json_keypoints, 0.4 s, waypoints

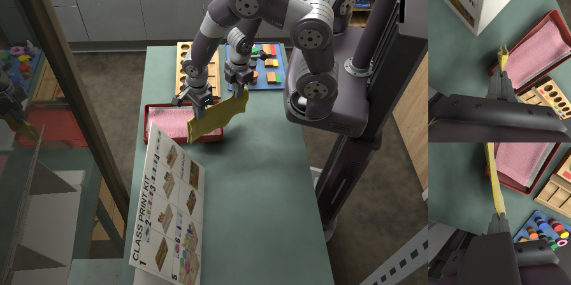R 305 87 170, -1 1 -100, 82 -57 -1, 4. L 398 217 170, -2 0 -100, 82 -57 -2, 4. Base. Camera 104 964 1120, 18 -56 -81, -95 -31 0
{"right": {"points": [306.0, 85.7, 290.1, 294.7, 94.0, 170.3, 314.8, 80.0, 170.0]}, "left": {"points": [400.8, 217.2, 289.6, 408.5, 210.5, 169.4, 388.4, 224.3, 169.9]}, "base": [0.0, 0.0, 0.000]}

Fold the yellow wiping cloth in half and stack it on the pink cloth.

{"right": {"points": [299.9, 86.8, 292.0, 291.1, 93.6, 172.1, 307.5, 82.2, 171.9]}, "left": {"points": [394.8, 218.4, 291.9, 401.4, 212.8, 171.8, 384.9, 224.2, 172.1]}, "base": [4.2, 0.3, -0.008]}
